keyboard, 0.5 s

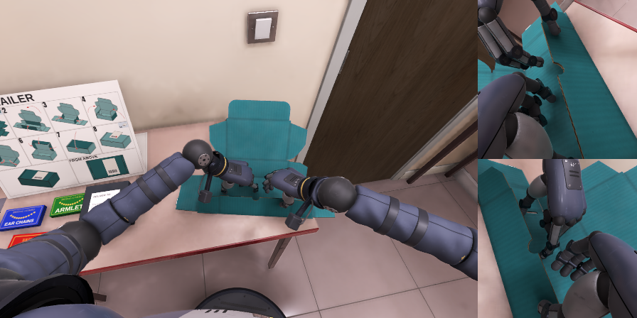R 107 607 302, -7 99 9, -64 -11 76, 41, tips 16 20 124, 21 76 125, 4 75 125, -12 76 122, -28 78 109. L 3 646 342, -1 100 8, -100 0 -4, 53, tips 15 -1 124, 15 -95 125, 6 -44 75, -10 -40 66, -21 -39 60. Base. Head 9 54. Camera 663, 0 81 58, 100 0 0

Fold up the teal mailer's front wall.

R> d19 r10 s50 i14 e13 j3 x6 thumb -1 -3 0 L> x15 index 1 2 1
